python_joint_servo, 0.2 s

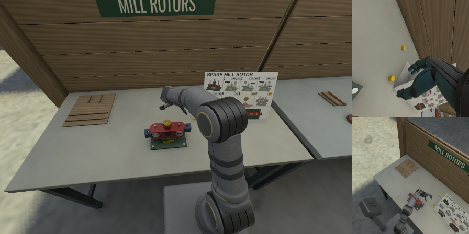R joints -11 26 10 96 -59 53 59, 547 39 130, -12 -44 -89, 97 -24 -1, 56, tips 13 5 105, 18 74 105, 3 74 106. Torso joints 550. Base. Head -6 49. Camera 17 151 669, 66 -6 -75, -10 -100 0
arm.servo_j([-0.184, 0.459, 0.173, 1.679, -1.037, 0.922, 1.034])
arm.gripper.move(0.056)
arm.move_thumb(0.013, 0.005, 0.105)
arm.move_index(0.018, 0.074, 0.105)
arm.move_middle(0.003, 0.074, 0.106)
torso.move(0.550)
base.move(0.000, 0.000, 0.000)
head.move(-0.098, 0.850)

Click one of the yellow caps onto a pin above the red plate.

arm.servo_j([-0.094, 0.539, 0.123, 1.708, -1.114, 0.653, 1.034])
arm.gripper.move(0.057)
head.move(-0.101, 0.849)
